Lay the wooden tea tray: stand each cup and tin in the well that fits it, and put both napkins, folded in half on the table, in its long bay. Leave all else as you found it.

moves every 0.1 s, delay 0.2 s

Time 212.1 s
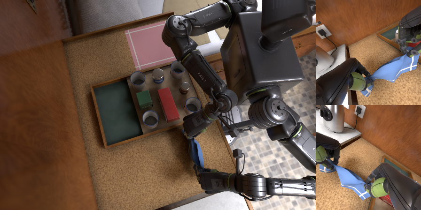C571 R539714293507598484407501463000t515540623i516555624m507545563r490543556l478542551e519659376 L548725260493595530597500523000t516462625i517448626m506455563r490457556l478459551e650687250

hold
hold
hold
hold
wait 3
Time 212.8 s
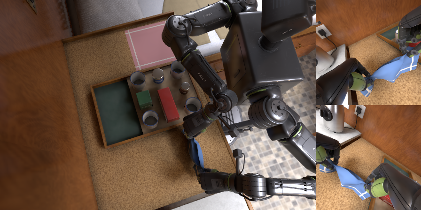C571 R539714293507598484407501463000t515540623i516555624m507545563r490543556l478542551e519659376 L548725260493595530597500523000t516462625i517448626m506455563r490457556l478459551e650687250

hold
hold
hold
R490505500500500501500 L494508495500499500500e494503496
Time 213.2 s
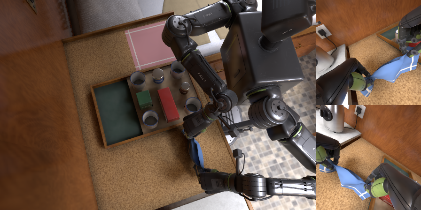C571 R539714293507598484407501463000t515540623i516555624m507545563r490543556l478542551e519659377 L548725260493595530597500523000t516462625i517448626m506455563r490457556l478459551e650687250

R479510498 L487516489e489504491
R467511493499500500500 L478515488e481502484
R458512489e494522504 L473510491500500500500t500487496
R457518488t500505498i501494498e494537503 L472510493t500488496
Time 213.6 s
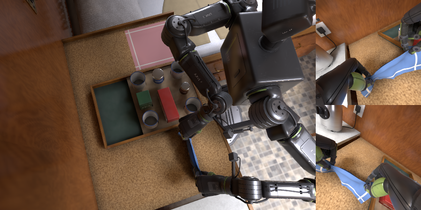C571 R531717291506598484407500463000t515540623i516555624m507545563r490543556l478542551e518662378 L543730256493595530597500524000t516462625i517448626m506455563r490457556l478459551e645688246

R461525489t500507498i501492498e497539499 L474511493
R469530492t501509497i502490497e501538497 L480512494500500501500t500487496
R478532494t501511496i502488495e503536497 L486513496t501485495i502513495
R486529496t501514495i502486494e504530498 L492512498t500487496i501512496
